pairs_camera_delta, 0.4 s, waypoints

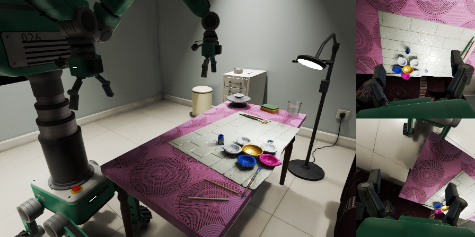R -250 -47 611, 4 92 38, 44 -36 82, 116. L 141 -198 927, 3 92 38, 45 -35 82, 116. Camera 480, -3 -92 -38

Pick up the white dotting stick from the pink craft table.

R: position x=+88 y=+64 z=+0 rotation rx=-1.7 ry=-3.5 rz=-7.5 grip=-20 | L: position x=+0 y=+0 z=+0 rotation rx=+0.0 ry=+0.0 rz=-0.1
